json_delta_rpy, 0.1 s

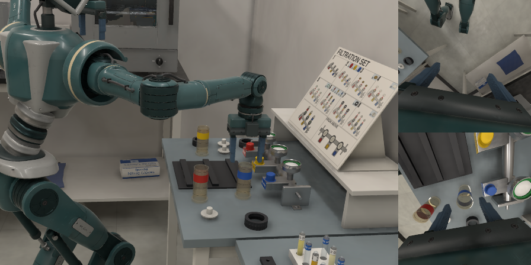R 291 -569 881, 0 0 -100, 78 -63 0, 66. L 308 185 1120, 0 0 -100, 0 100 0, 110. Base. Camera -724 -1324 1391, 69 64 -33, 69 -72 5

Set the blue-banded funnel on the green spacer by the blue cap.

{"right": {"position": {"x": 0.3, "y": -0.2, "z": -14.2}}}
